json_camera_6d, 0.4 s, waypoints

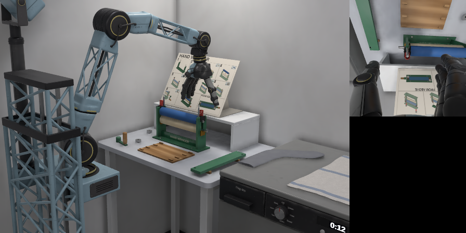R 127 -90 2208, 7 93 37, -71 -22 68, 150, tips 0 -88 178, 30 92 177, 0 86 179, -30 92 177. Camera 754, 0 -96 -26
{"arm": {"position": [0.127, -0.090, 2.208], "rotation": [-0.705, 0.305, -0.640, -0.706, -0.215, 0.675], "gripper": 0.150, "thumb": [0.000, -0.088, 0.178], "index": [0.030, 0.092, 0.177], "middle": [0.000, 0.086, 0.179], "ring": [-0.030, 0.092, 0.177]}}

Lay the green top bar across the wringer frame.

{"arm": {"position": [0.119, -0.087, 2.200], "rotation": [-0.705, 0.307, -0.639, -0.706, -0.215, 0.675], "gripper": 0.152, "thumb": [0.000, -0.087, 0.176], "index": [0.030, 0.085, 0.178], "middle": [0.000, 0.085, 0.178], "ring": [-0.030, 0.085, 0.178]}}
